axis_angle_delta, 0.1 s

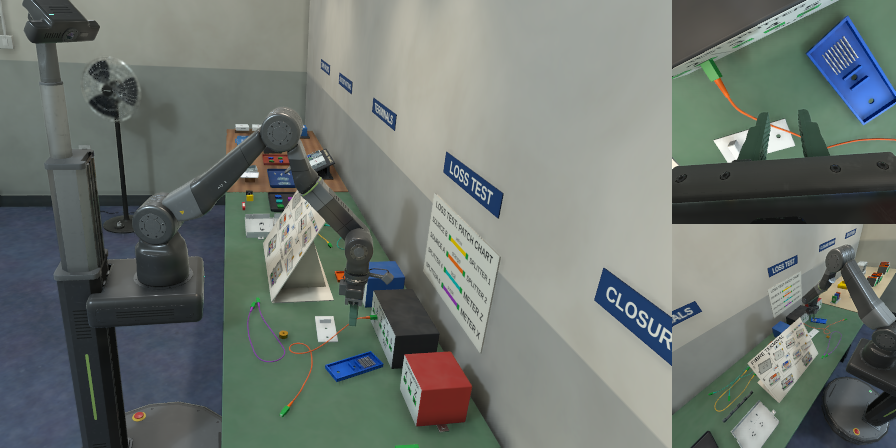R 589 -196 90, 1 0 -100, -34 -94 0, 30. Base. Camera 222 -1448 923, 21 90 -39, 98 -21 6

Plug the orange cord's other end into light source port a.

position: -2.0 -2.2 0.1; rotation: 0.00 0.01 -1.00 9.5
base: 0.0 0.0 0.0
